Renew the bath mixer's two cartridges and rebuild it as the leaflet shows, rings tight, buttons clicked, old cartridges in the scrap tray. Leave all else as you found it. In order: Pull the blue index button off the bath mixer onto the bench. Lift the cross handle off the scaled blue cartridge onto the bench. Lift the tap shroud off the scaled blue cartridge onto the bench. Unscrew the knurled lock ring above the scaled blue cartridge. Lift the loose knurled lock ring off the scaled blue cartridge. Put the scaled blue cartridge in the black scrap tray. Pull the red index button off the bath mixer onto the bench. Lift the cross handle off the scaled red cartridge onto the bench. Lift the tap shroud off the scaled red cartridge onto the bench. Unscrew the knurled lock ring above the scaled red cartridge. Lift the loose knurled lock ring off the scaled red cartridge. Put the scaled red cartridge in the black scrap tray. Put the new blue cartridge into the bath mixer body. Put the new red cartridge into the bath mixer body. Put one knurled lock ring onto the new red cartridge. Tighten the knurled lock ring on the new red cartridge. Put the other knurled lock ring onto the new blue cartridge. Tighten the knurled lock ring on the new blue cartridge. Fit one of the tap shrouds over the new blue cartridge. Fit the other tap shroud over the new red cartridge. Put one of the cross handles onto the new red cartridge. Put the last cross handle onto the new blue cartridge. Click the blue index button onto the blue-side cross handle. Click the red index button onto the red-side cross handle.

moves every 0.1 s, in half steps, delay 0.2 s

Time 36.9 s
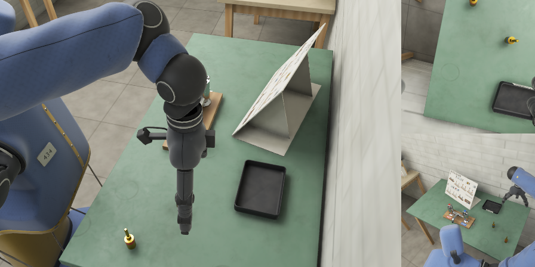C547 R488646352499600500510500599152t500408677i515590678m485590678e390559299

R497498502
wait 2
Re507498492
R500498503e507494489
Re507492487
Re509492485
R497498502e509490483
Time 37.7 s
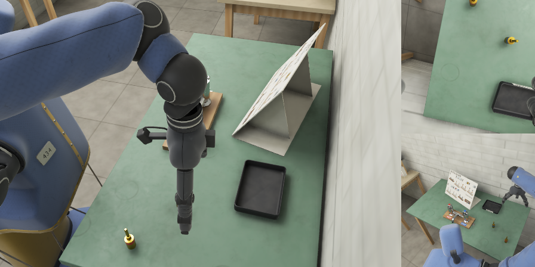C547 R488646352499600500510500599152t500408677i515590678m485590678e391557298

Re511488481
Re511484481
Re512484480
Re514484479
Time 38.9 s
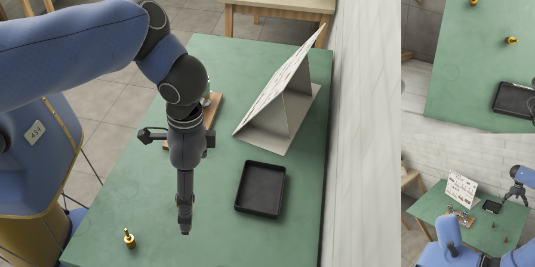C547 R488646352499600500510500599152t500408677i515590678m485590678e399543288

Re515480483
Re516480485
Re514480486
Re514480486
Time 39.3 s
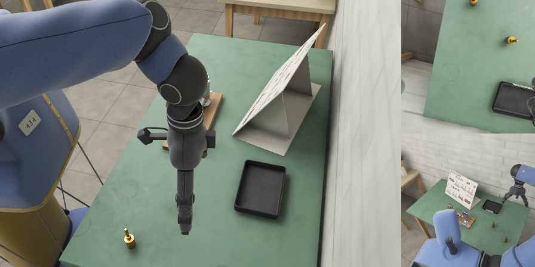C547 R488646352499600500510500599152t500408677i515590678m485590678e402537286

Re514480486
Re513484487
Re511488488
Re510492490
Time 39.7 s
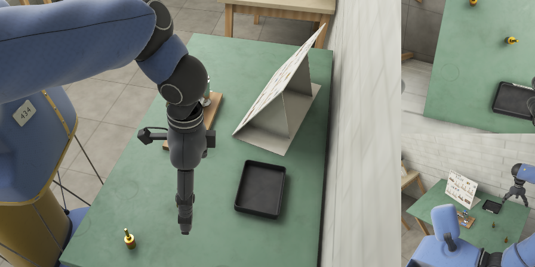C547 R488646352499600500510500599152t500408677i515590678m485590678e405532284

R500494503e508492491
Re505494493
R497496502
Re502500493
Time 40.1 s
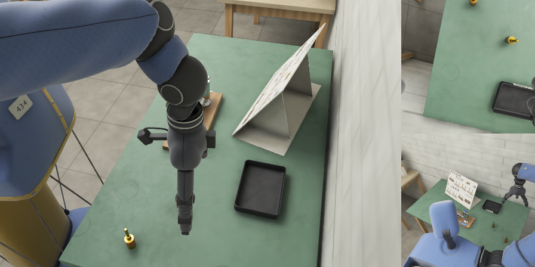C547 R488646352499600500510500599152t500408677i515590678m485590678e407530283

hold
hold
hold
hold
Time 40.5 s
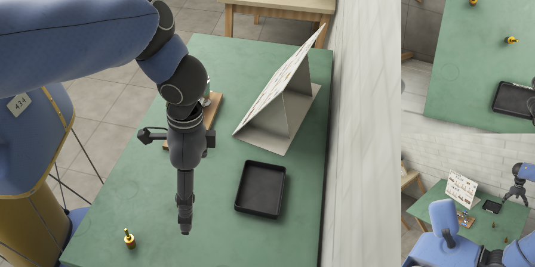C547 R488646352499600500510500599152t500408677i515590678m485590678e408529283

hold
B498504499
B494512498
B490520497
B486527496
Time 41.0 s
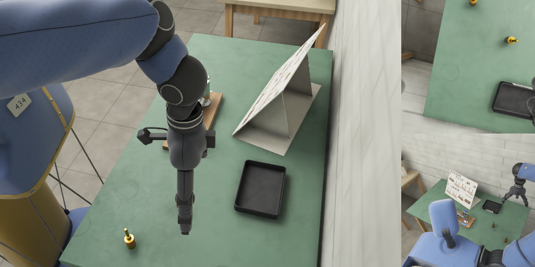C547 R487646353499600501510499599152t500408677i515590678m485590678e406529286

B482535495
B479542494
B477547493
B474552492
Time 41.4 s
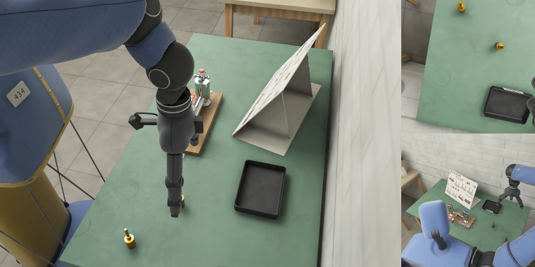C547 R480646366499600500512500599152t500408677i515590678m485590678e398529301

B472556492
B471559491
B470561491
B469561491
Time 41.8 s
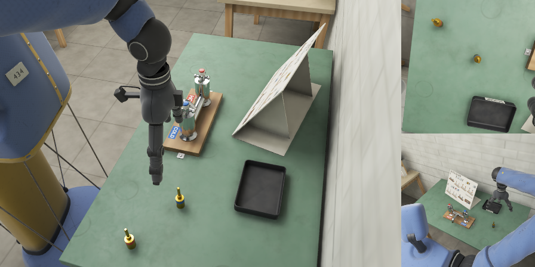C547 R470646387499600500514500599152t500408677i515590678m485590678e385529324

B470560491
B471558491
B472555492
B474551493
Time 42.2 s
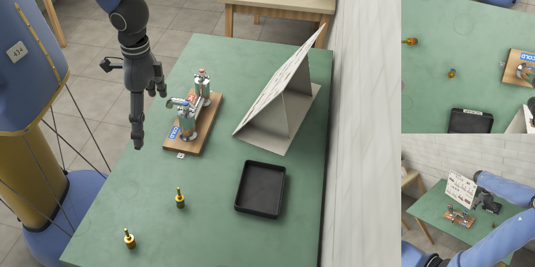C547 R458646411499600500517500599152t500408677i515590678m485590678e371529351

B477546493
B480540494
B483533495
B487525496
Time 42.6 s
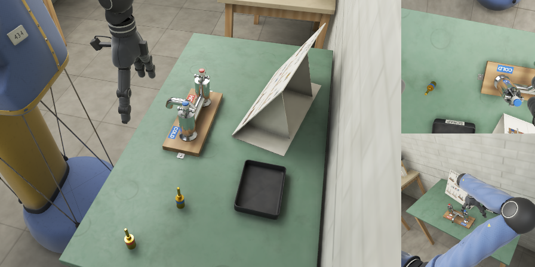C547 R449646431499600500519500598152t500408677i515590678m485590678e362529372

B492517497
B496510499
hold
hold
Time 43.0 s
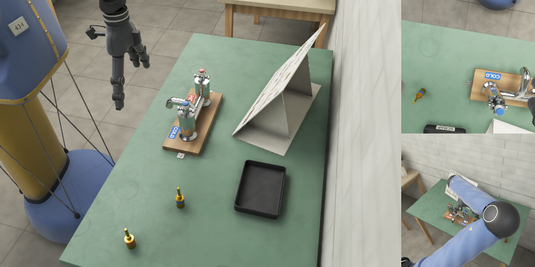C547 R445646440499600500520500598152t500408677i515590678m485590678e358529380

hold
hold
hold
hold
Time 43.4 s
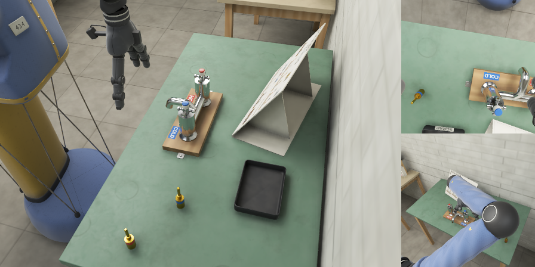C547 R445646441499600501520500598152t500408677i515590678m485590678e358529380

hold
hold
R511504507499494498500t500508500i500492500m500492500e520520489
R524514514499486498500t500512500i500488500m500488500e540538483
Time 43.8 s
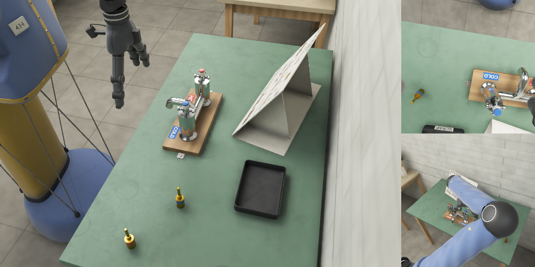C547 R445646441499600500520500598152t500408677i515590678m485590678e358529380

R545526521500476500500t500511500i500489500m500489500e563552486
R561534525500468500500t500508499i500490499m500490499e575544501
R568540530500462500500t500506499i500489499m500489499
R570540534499460498500t500506500i500489500m500489500
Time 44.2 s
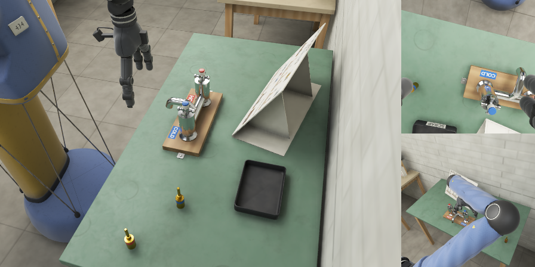C547 R452650444500600500506500600134t500421677i515577679m485577679e371537380

R573540534500460497500t500507500i500488500m500488500
R573540531500460497500t500508500i500488500m500488500e574542523
R568540528500462497500t500508500i500488500m500488500e572546520
R561536525500468497500t500508500i500488500m500488500
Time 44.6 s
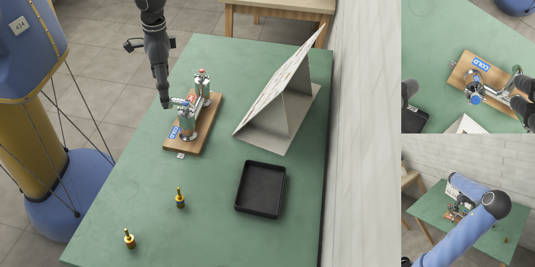C547 R469660450499600500476500597111t500429677i515562678m485562678e388542388

R545524521500476497500t500509500i500488500m500488500
R528514516500484497500t500509500i500488500m500488500
R512502508500492497500t500510500i500488500m500488500
Rt500510500i500488500m500488500
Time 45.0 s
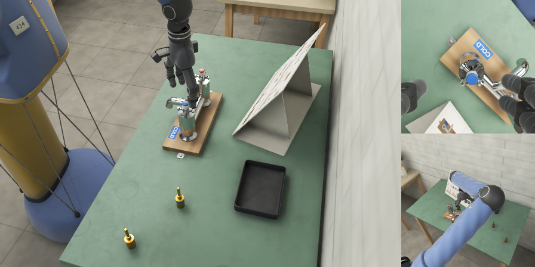C547 R481668455499600500455499589085t500440677i515548678m485548678e398546393

R498498501t500511500i500488500m500488500
R500498503499500498500t500512500i500488500m500488500
Rt500512500i500495500m500495500
Rt500512500i500495500m500495500
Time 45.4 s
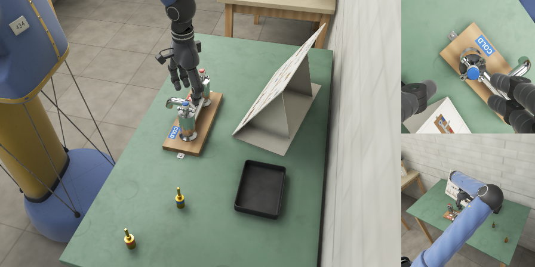C547 R482668455500600500453500588058t500453677i515533678m485533678e399547393

Rt500512500
Rt500503499i500496499m500496499
Rt500510497i500491498m500491498
R497502502t500501500i500499500m500499500
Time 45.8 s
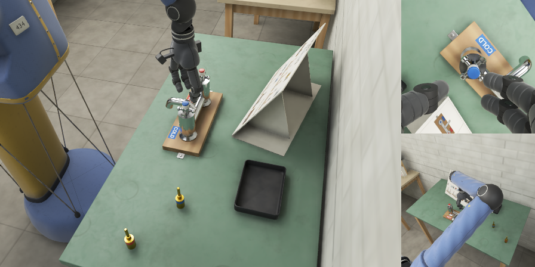C547 R482668455500600500453500588036t500468677i515527678m485527678e399546393

R490514503t500508499i500496499m500496499
R484530502t500500501i500505501m500505501
R488542502t500500501i500504501m500504501e515544478
R494544502e520558474
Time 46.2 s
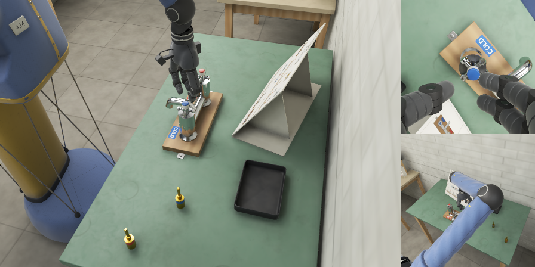C547 R481671455500600500453500588026t500474675i515522677m485522677e399549392

R497538502
R498524504
hold
hold
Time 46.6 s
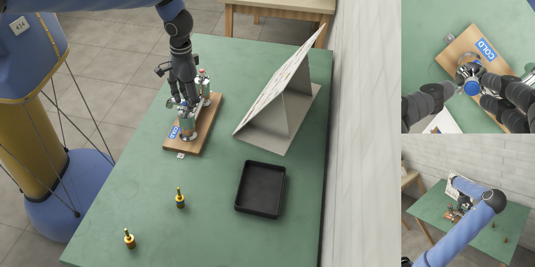C547 R480680455500600500453500588032t500472677i515526678m485526678e402557389

hold
hold
hold
hold
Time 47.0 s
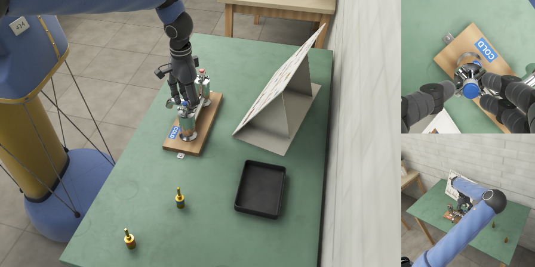C547 R480681455500600500453500588032t500472677i515526678m485526678e402557389

R498496504
R497496505
hold
hold
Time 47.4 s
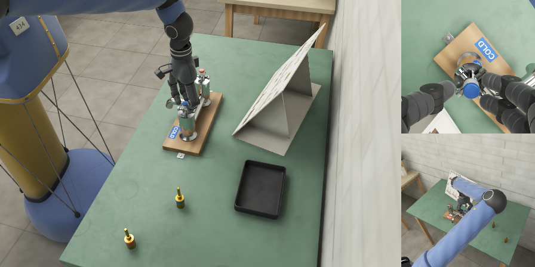C547 R480681456500600500453500588032t500472677i515526678m485526678e402557389

Rt500502500i500498500m500498500
Rt500510500i500490500m500490500
Rt500512500i500488500m500488500
Rt500502500i500499500m500499500
Rt500505499i500496499m500496499
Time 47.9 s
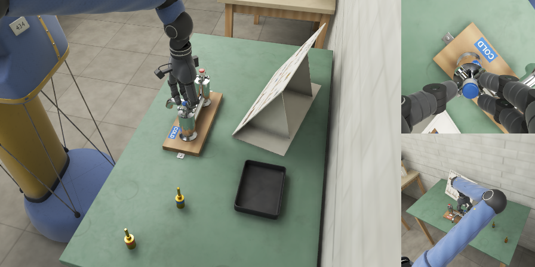C547 R480681456500600500453500588016t500480677i515519678m485519678e402557389

Rt500509496i500493497m500493497
Rt500515494i500488496m500488496
hold
hold
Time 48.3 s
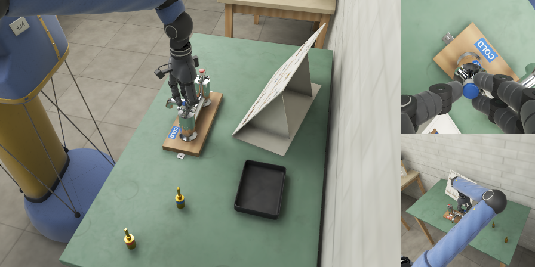C547 R480681455500600500453500588008t500484676i515515677m485514677e402557389

R498494504
R498492504
R498488504
R497486502
R498488501
hold
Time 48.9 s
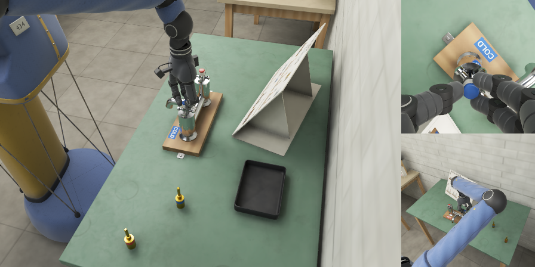C547 R480679456500600500453500588008t500484675i515515677m485514677e402556389

hold
R498480504
R497466500t500508497i500494498m500495498
R491468482t500507498i500495499m500496499
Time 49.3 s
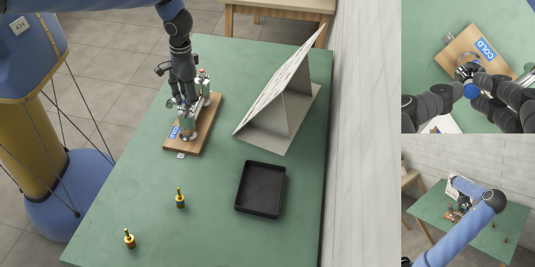C547 R480678456500600500453500588008t500484675i515515677m485514677e401555389

R484484461t500505498i500496499m500497499
R478510441m500497499e467510462
R474534426t500504498i500496498m500497499e465522453
R473548424t500504499i500497499e469536448
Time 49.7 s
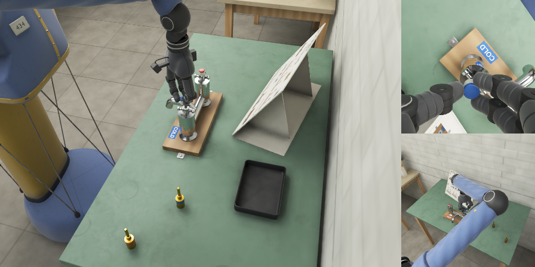C547 R478674449500600500453500588009t500484676i515515678m485515677e395554383

R473558427t500503499m500498499e473544450
R474564432e476562445
R476568435i500498499e478578441
R478574441
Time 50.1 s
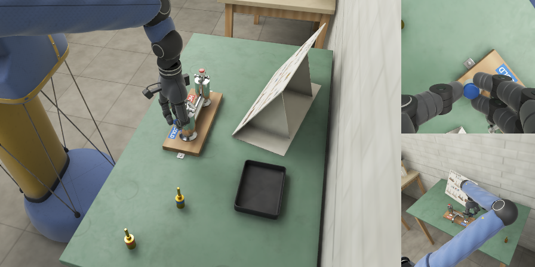C547 R472686432500600500453500588009t500483676i515515677m485515677e388564372

R480580449m500498500
R484578464e494572467
R490572477t500503499e502576473
R493558488
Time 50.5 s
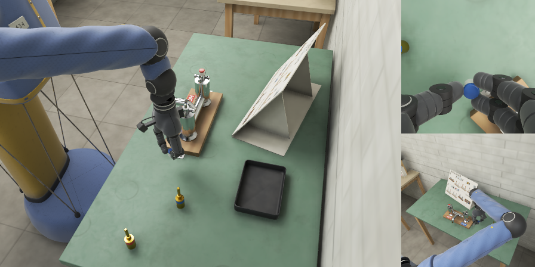C547 R468703420500600500453499588010t500483676i515516677m485515678e385579362

R498542497
R497528500
R497520502
hold
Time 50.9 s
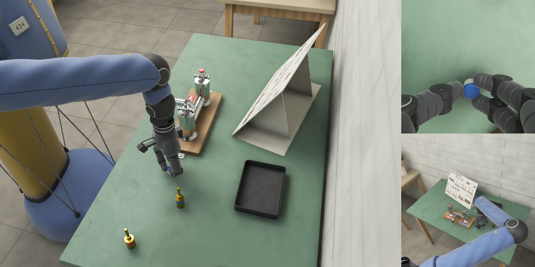C547 R467716417500600500453500588010t500483676i515516677m485515678e386587360

R498500501
hold
hold
R500496503
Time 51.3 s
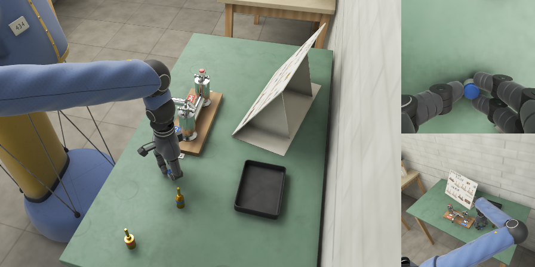C547 R467718417500600500453500588010t500483676i515516677m485515678e386588360

R500494503500498500500t500501500i500499500m500499500
Rt500499500i500501500m500501500
R498492501t500498500i500502500m500502500
R497478502t500497500i500504500m500504500
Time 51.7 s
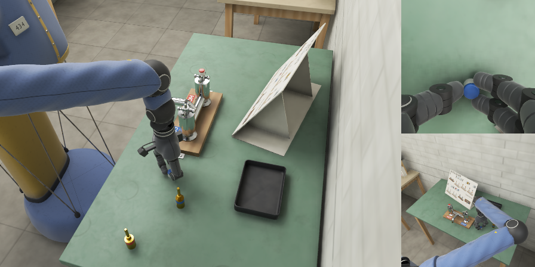C547 R467718417500600500452500588010t500483676i515516678m485516678e386588360

R498458504t500495500i500505500m500505500
R500434510t500488500i500513500m500513500e492468506
R502414519t500485500i500515500m500516500e494456512
R507406535t500488500e502454519
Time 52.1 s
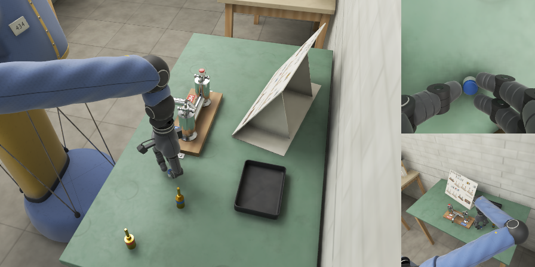C547 R467711417500600500452500588020t500478676i515521678m485520678e384583360

R512408547e513456526
R516414559e523458533
R518422568e531460539
R521432578e539464546
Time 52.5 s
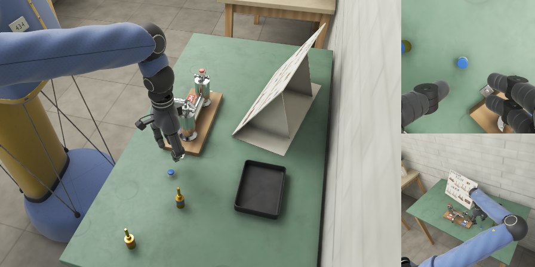C547 R469692425501600500452500588047t500464676i515534678m485534678e386572366

R522440585e541468549
R524450591e547472552
R522464592e547462562
R522488582500502500500e543462563
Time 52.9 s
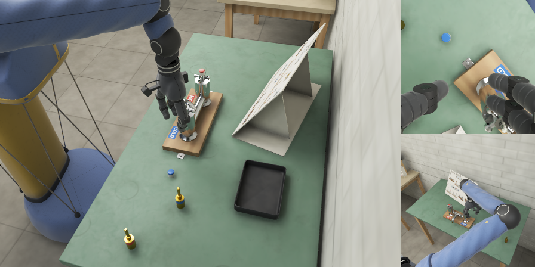C547 R474678442500600500452500588048t500464676i515534678m485535678e395564377

R515512564e539486546
R507534535e529516518
R502548512e520534497
R498544501e514532492
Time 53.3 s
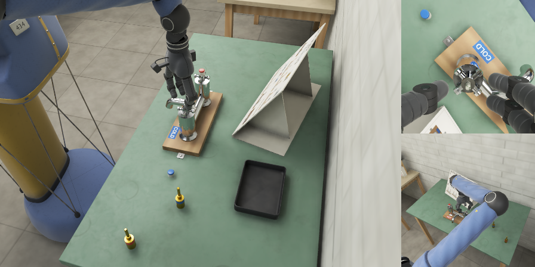C547 R479677458500600499453501588048t500464676i515534678m485535678e403559388

R497532500e508522494
R498514504
hold
hold
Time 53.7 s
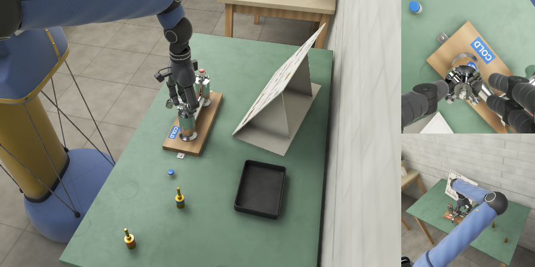C547 R479687458500600500453500588048t500464676i515534678m485535678e405564387

hold
R497498500t500504500i500497500m500496500
R496500498t500511500i500489500m500489500
Rt500502500i500498500m500498500
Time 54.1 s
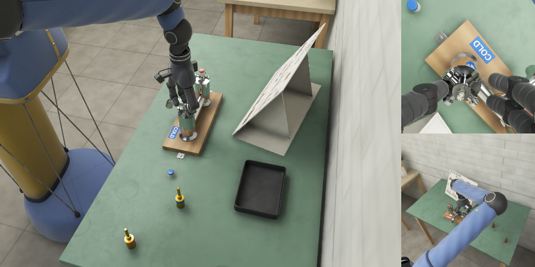C547 R479687458500600500453500588048t500464676i515534678m485535678e405564387

Rt500501500i500499500m500498500
Rt500505500i500496500m500495500
Rt500505500i500496500m500495500
Rt500505500i500496500m500495500
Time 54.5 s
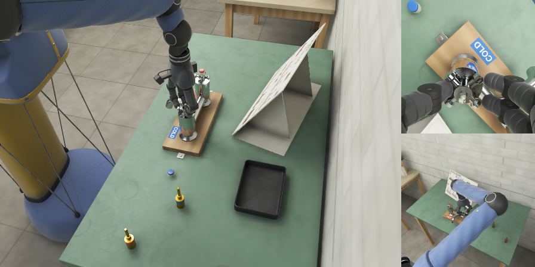C547 R479687458500600500453500588038t500469676i515530678m485529678e405564387

Rt500502499i500499500m500498499
Rt500506498i500496499m500495498
R497494502t500510497i500493498m500493498
R497480502t500510497m500492498
R500460503t500510497i500493498m500492498
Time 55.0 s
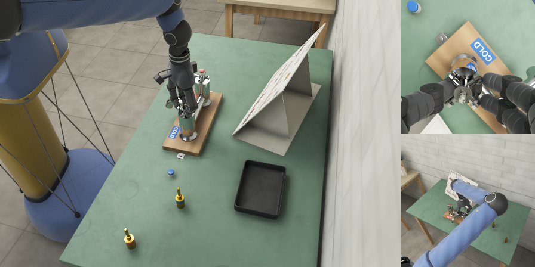C547 R479687458500600500453500588031t500472677i515527678m485526678e405564387

R500440503
R501430502e484468505
R518448491i500493498e493476508
R541474478e507496509
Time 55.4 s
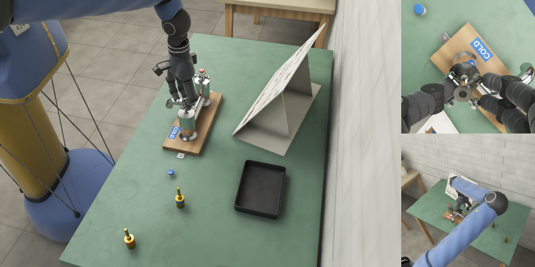C547 R479676457500600500453500588031t500473676i515526678m485526678e402558387

R561508464e523516513
R572532456e531528514
R570548457e536536513
R564558462e538542513
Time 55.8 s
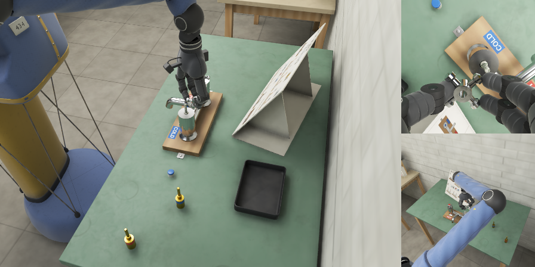C547 R492676450499600500453499588031t500473676i515526678m485526678e406560390

R556566468e540548512
R547576473e537554509
R538586477e536560507
R529590482
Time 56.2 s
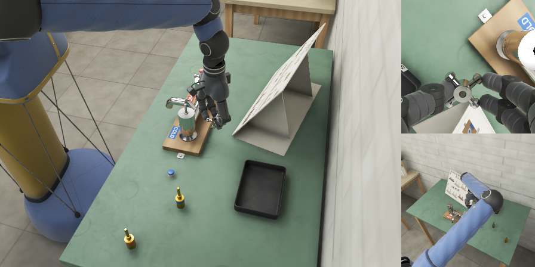C547 R505691442499600500453499588030t500473676i515526678m485526678e414569393

R518582491e529580492
R509572495e519576485
R503556498e514554492
R498538501
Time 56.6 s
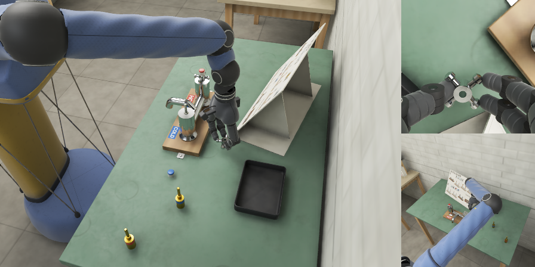C547 R510710439499600500453500588030t500473676i515526678m485526678e420584392

R497526502
R497520502
R498510504
hold
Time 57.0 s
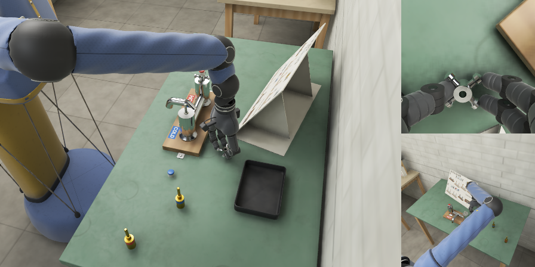C547 R510718439500600500453500588030t500473676i515526678m485526678e421589392

hold
Rt500507498i500495499m500494499
R498496501500498500500t500502500i500498500m500498500
Rt500499500i500501500m500501500
R500492503500498500500t500498500i500502500m500502500
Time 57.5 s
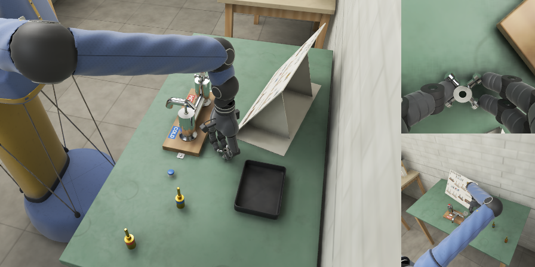C547 R510718439500600500452500588031t500473677i515527678m485526678e421589392

R500478503t500497500i500503500m500503500
R497458502t500496500i500504500m500504500
R495432504t500488500i500512500m500512500
R494412505t500487500i500512500m500513500e487454506
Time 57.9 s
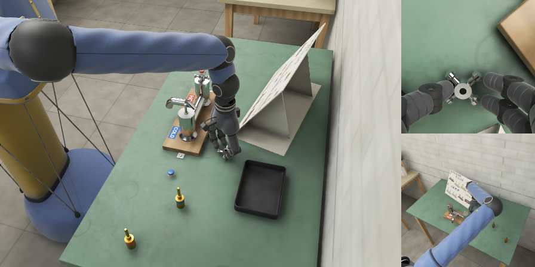C547 R510714439500600500452500587038t500469677i515530678m485529678e420586391

R489400509e485448507
R478398515e480452501
R466404522t500499500i500502500e475452497
R454412526e472454494
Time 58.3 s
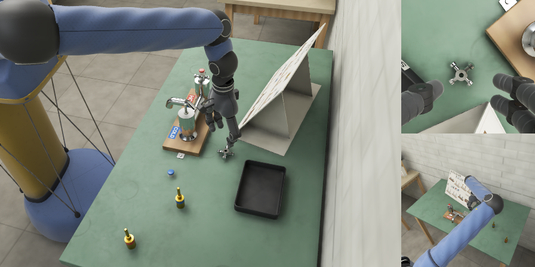C547 R507693440501600500451500587062t500457677i515541678m485541678e415575391

R441422535e470460491
R430436543500502503500e470468488
R421462548e472480484
R419488549e479494481
